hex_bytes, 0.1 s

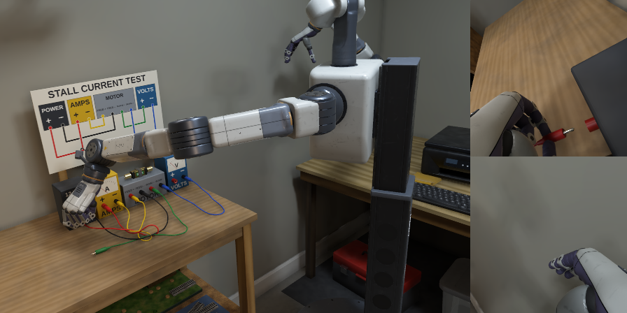R 260 243 1768, 0 100 0, -90 0 44, 96, tips 15 -12 123, 21 106 124, 4 106 125, -13 107 122, -28 104 102. L -471 575 1042, 1 99 14, 64 -11 76, 0, tips 18 -37 105, 19 -56 108, 6 -45 63, -10 -43 56, -22 -41 51. Base. Camera 614, -2 35 94, 100 6 0

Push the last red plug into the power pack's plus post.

8008008008008008000008008008008008008008008008008008008008008008008017F880A800800800FFF800800800800800800800800800800800800800800800800800800
